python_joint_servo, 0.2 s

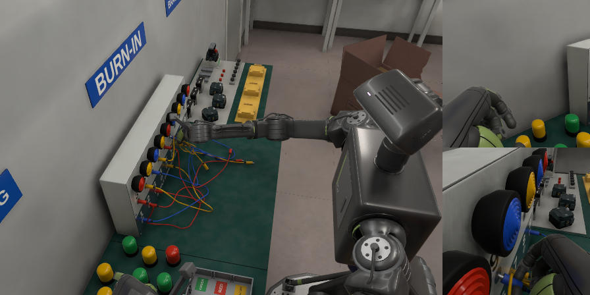R joints 57 29 -50 72 5 -88 129, 679 -334 128, 61 0 -79, 1 -100 0, 0, tips 17 36 106, 18 56 108, 6 45 63, -10 42 56, -22 42 51. L joints 60 72 -56 97 95 -36 16, 563 303 238, 23 -51 -83, -95 8 -31, 10, tips 18 -30 106, 18 -65 108, 6 -44 74, -10 -40 67, -21 -39 59. Torso joints 403. Base. Camera 294 647 1030, 15 -73 -67, -98 -20 1
right.servo_j([0.989, 0.508, -0.877, 1.256, 0.095, -1.544, 2.245])
right.gripper.move(0.000)
right.move_thumb(0.017, 0.036, 0.106)
right.move_index(0.018, 0.056, 0.108)
right.move_middle(0.006, 0.045, 0.063)
right.move_ring(-0.010, 0.042, 0.056)
right.move_little(-0.022, 0.042, 0.051)
left.servo_j([1.046, 1.254, -0.980, 1.700, 1.659, -0.622, 0.287])
left.gripper.move(0.010)
left.move_thumb(0.018, -0.030, 0.106)
left.move_index(0.018, -0.065, 0.108)
left.move_middle(0.006, -0.044, 0.074)
left.move_ring(-0.010, -0.040, 0.067)
left.move_little(-0.021, -0.039, 0.059)
torso.move(0.403)
base.move(0.000, 0.000, 0.000)

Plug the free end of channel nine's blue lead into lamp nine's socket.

right.servo_j([1.003, 0.508, -0.870, 1.256, 0.099, -1.549, 2.233])
right.move_thumb(0.019, 0.052, 0.097)
right.move_index(0.023, 0.040, 0.097)
right.move_middle(0.006, 0.044, 0.064)
right.move_ring(-0.010, 0.042, 0.057)
right.move_little(-0.021, 0.041, 0.052)
left.servo_j([1.046, 1.253, -0.980, 1.699, 1.659, -0.622, 0.286])
left.move_ring(-0.010, -0.040, 0.066)
left.move_little(-0.022, -0.039, 0.059)
